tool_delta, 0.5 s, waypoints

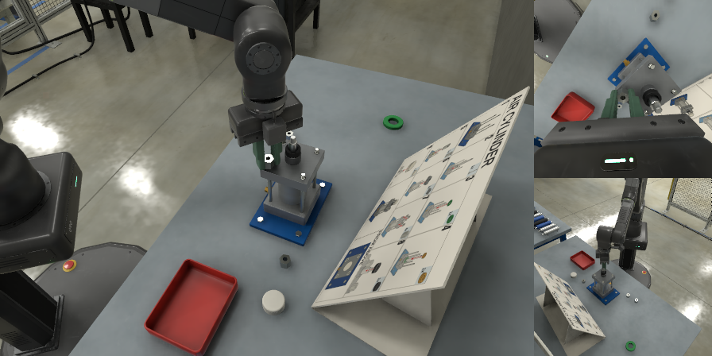R -19 499 477, 0 100 0, 92 0 40, 18. Base. Camera 660, -3 76 65, 100 4 0

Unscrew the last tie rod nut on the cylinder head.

R500500500500500404515 B500500500
